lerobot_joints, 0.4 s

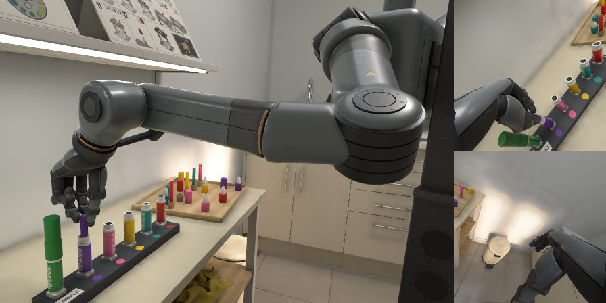R joints 48 147 -79 130 -48 22 159, 380 -424 282, 0 -1 -100, 100 -1 0, 96, tips 17 -13 122, 29 106 123, 6 107 125, -18 107 121. L joints -43 47 38 117 63 -59 -6, 320 605 133, -3 4 -100, -99 -15 3, 2, tips 20 -35 124, 24 -53 121, 6 -54 120, -13 -40 67. Torso joints 685. Base. Camera -230 813 358, 69 -70 -18, -71 -71 4
{"right_j1.pos": 47.8, "right_j2.pos": 146.5, "right_j3.pos": -78.7, "right_j4.pos": 129.8, "right_j5.pos": -48.4, "right_j6.pos": 21.7, "right_j7.pos": 158.5, "right_grip.pos": 100, "right_thumb_x.pos": 16.8, "right_thumb_y.pos": -12.7, "right_thumb_z.pos": 121.9, "right_index_x.pos": 29.1, "right_index_y.pos": 106.0, "right_index_z.pos": 123.5, "right_middle_x.pos": 5.6, "right_middle_y.pos": 107.0, "right_middle_z.pos": 124.6, "right_ring_x.pos": -18.0, "right_ring_y.pos": 106.8, "right_ring_z.pos": 121.1, "left_j1.pos": -42.5, "left_j2.pos": 47.3, "left_j3.pos": 37.9, "left_j4.pos": 116.7, "left_j5.pos": 62.6, "left_j6.pos": -59.5, "left_j7.pos": -6.2, "left_grip.pos": 2, "left_thumb_x.pos": 20.0, "left_thumb_y.pos": -35.4, "left_thumb_z.pos": 124.1, "left_index_x.pos": 24.2, "left_index_y.pos": -53.4, "left_index_z.pos": 121.0, "left_middle_x.pos": 5.6, "left_middle_y.pos": -54.2, "left_middle_z.pos": 120.0, "left_ring_x.pos": -13.1, "left_ring_y.pos": -40.3, "left_ring_z.pos": 66.7, "t1.pos": 685.0, "forward.pos": 0.0, "left.pos": 0.0, "turn_left.pos": 0.0}

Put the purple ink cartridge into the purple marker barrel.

{"right_j1.pos": 47.8, "right_j2.pos": 146.5, "right_j3.pos": -78.7, "right_j4.pos": 129.8, "right_j5.pos": -48.4, "right_j6.pos": 21.7, "right_j7.pos": 158.5, "right_grip.pos": 100, "right_thumb_x.pos": 16.8, "right_thumb_y.pos": -12.7, "right_thumb_z.pos": 121.9, "right_index_x.pos": 29.1, "right_index_y.pos": 105.9, "right_index_z.pos": 123.5, "right_middle_x.pos": 5.6, "right_middle_y.pos": 107.0, "right_middle_z.pos": 124.6, "right_ring_x.pos": -18.0, "right_ring_y.pos": 106.8, "right_ring_z.pos": 121.1, "left_j1.pos": -41.7, "left_j2.pos": 46.2, "left_j3.pos": 35.0, "left_j4.pos": 114.9, "left_j5.pos": 60.7, "left_j6.pos": -57.0, "left_j7.pos": -7.2, "left_grip.pos": 0, "left_thumb_x.pos": 20.6, "left_thumb_y.pos": -44.8, "left_thumb_z.pos": 121.3, "left_index_x.pos": 24.2, "left_index_y.pos": -48.4, "left_index_z.pos": 118.8, "left_middle_x.pos": 5.6, "left_middle_y.pos": -50.7, "left_middle_z.pos": 118.0, "left_ring_x.pos": -13.2, "left_ring_y.pos": -40.4, "left_ring_z.pos": 66.6, "t1.pos": 685.0, "forward.pos": -0.1, "left.pos": 0.1, "turn_left.pos": 0.0}
